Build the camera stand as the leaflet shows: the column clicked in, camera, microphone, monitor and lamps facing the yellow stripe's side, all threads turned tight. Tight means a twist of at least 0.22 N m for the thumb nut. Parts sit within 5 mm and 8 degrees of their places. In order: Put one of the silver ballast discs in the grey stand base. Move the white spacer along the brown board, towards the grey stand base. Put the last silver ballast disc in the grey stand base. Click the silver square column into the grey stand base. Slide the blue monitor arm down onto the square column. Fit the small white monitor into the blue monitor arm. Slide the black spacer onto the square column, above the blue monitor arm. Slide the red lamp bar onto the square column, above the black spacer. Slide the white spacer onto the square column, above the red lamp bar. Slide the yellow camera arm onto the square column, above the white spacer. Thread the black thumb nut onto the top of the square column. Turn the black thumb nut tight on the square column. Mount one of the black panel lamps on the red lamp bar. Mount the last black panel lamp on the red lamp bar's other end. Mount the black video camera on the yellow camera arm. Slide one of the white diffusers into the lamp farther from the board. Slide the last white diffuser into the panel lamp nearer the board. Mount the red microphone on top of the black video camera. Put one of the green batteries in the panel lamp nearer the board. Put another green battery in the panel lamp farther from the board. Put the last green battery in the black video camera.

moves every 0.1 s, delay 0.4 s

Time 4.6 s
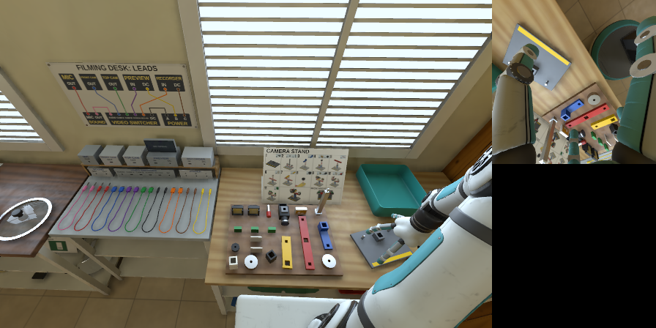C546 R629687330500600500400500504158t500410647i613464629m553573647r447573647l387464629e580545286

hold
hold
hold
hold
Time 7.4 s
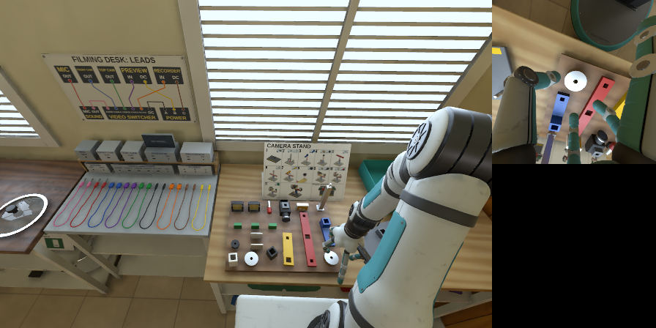C546 R587706334500600499419500558069t500454646i613463629m524533646r476533646l387463629e569549301

R497515500t500500501
R496520500500499500500
R497519500500498500500
R497514499
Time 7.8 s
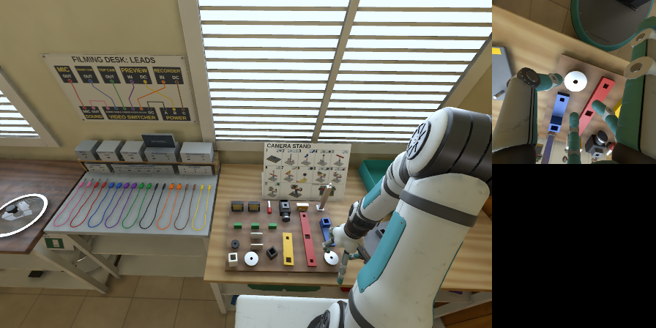C546 R587707335500600500418500558066t500458646i613464629m524533646r476533646l387464630e570549301

R498507498
R500502499
R500500499
hold
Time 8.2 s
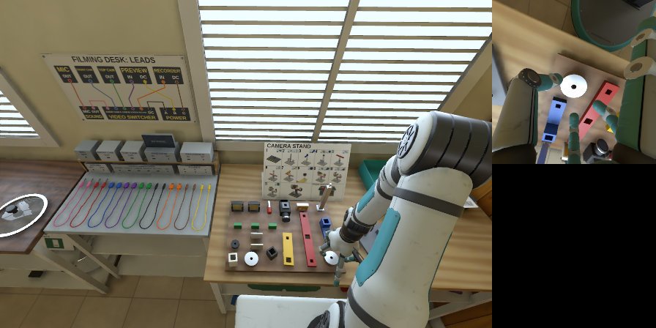C546 R586715335500600500417500556068t500458647i612464630m524534647r476534647l388464630e572555307

hold
R501506501500498500500
R501513502500497500500
R501519501
R501521499
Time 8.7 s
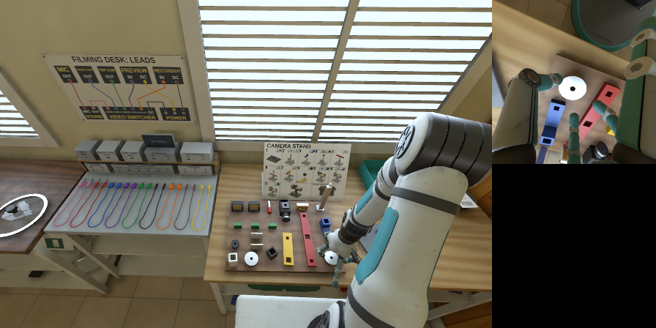C546 R585717335500600500417500556068t500458647i612464630m524534647r476534647l388464630e572556309

R500518499
R500512499
R500505499
hold
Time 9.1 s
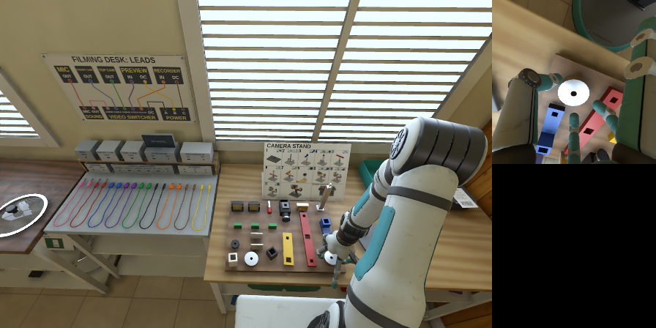C546 R586723335500600500416500554068t500458647i612464630m524534647r476534647l388464630e574561313

hold
Rt500502500m499498500r501498500
Rt500506500m497496500r503496500
Rt500509500m495493500r505493500
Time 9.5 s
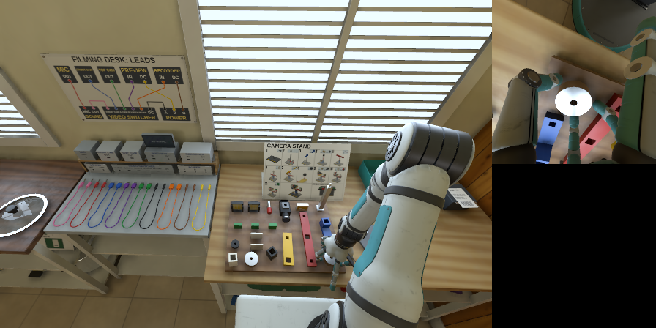C546 R586728335500600500416500554068t500458647i612464630m524534647r476534647l388464630e576565317

Rt500511500m494491500r506491500
Rt500503499m499498499r501498499
Rt500506497i498500501m497496498r503496498l501500501
Rt500512494i496501504m494492496r505493496l504501504
Rt500515494i494502505m492490496r507490496l507502506
R500498499i494502505m493490496l507502506
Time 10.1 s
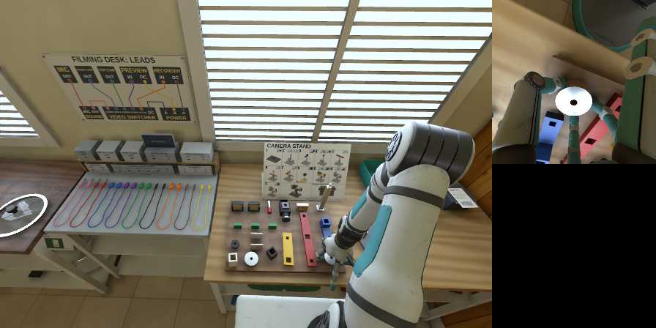C546 R586728335500600500416500554053t500466647i612464630m520528647r480528647l388464630e576565317

R502489500i494502505m493490496l506502505
R506480502500503500500i494502505r507491496l506502505
R519476507500510500500i494502504l506502504
R533476514500518500500i494502504
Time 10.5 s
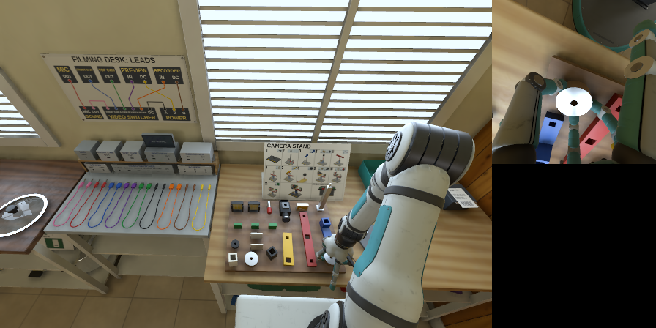C546 R586728335500600500416500554048t500469646i609464632m519527646r481525645l391464633e576565317

R547482521500525500500
R555489524500529500500i494502504m493489495l504501503
R559494525500529500500l506502503
R559495525500528500500l504502503
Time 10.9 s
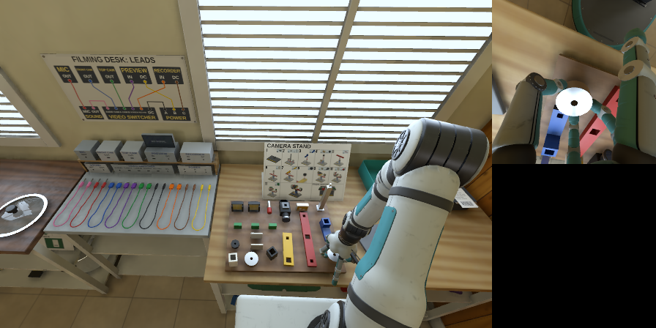C546 R590721337500600500419500559048t500469646i602467638m519527646r481526646l398467639e576561312

R559495525500528500500l501500500
R559495525501527499500l501501501
R559495525501527499500l501500500
R558494525500526499500
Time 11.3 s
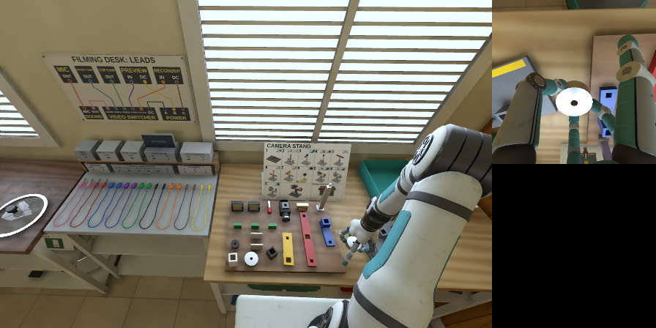C546 R612716347500600500450500587048t500469646i596469642m519527646r482526646l403468642e585563309

R557495525500525499500
R555496524500524499500l502501501
R546500520501520499500
R535504515501515499500l503501501
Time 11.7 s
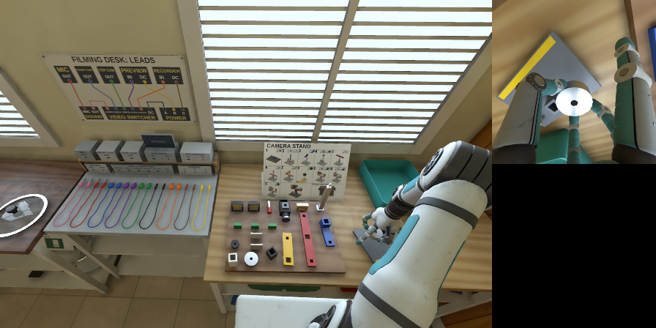C546 R638715359499600500490500600048t500469646i594469644m519526646r482526646l406469643e595574310

R520510509501508499500
R508512504501503499500m492490495l502501501
R501507500
hold
